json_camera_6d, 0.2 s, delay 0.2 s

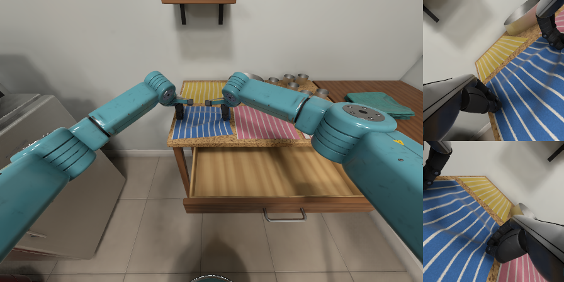R 59 -103 654, 0 67 74, 0 -74 67, 0, tips 16 43 122, 19 57 125, 5 56 125. L -137 -104 650, 0 67 74, 1 74 -67, 0, tips 13 -49 124, 22 -48 125, 4 -49 125. Base. Head 0 47. Camera 1203, 0 -68 -73
{"right": {"position": [0.059, -0.103, 0.654], "rotation": [-1.000, 0.004, 0.000, -0.003, -0.741, 0.671], "gripper": 0.000, "thumb": [0.016, 0.043, 0.122], "index": [0.019, 0.057, 0.125], "middle": [0.005, 0.056, 0.125]}, "left": {"position": [-0.137, -0.104, 0.650], "rotation": [1.000, -0.006, 0.007, 0.009, 0.740, -0.673], "gripper": 0.000, "thumb": [0.013, -0.049, 0.124], "index": [0.022, -0.048, 0.125], "middle": [0.004, -0.049, 0.125]}, "base": [0.000, 0.000, 0.000], "head": [0.000, 0.819]}

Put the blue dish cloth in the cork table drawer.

{"right": {"position": [0.059, -0.104, 0.653], "rotation": [-1.000, 0.004, -0.001, -0.003, -0.742, 0.671], "gripper": 0.000, "thumb": [0.019, 0.068, 0.109], "index": [0.019, 0.036, 0.115], "middle": [0.005, 0.047, 0.120]}, "left": {"position": [-0.137, -0.107, 0.646], "rotation": [1.000, -0.006, 0.007, 0.009, 0.740, -0.673], "gripper": 0.000, "thumb": [0.017, -0.062, 0.116], "index": [0.019, -0.038, 0.119], "middle": [0.004, -0.043, 0.122]}, "base": [0.000, 0.000, 0.000], "head": [0.000, 0.822]}
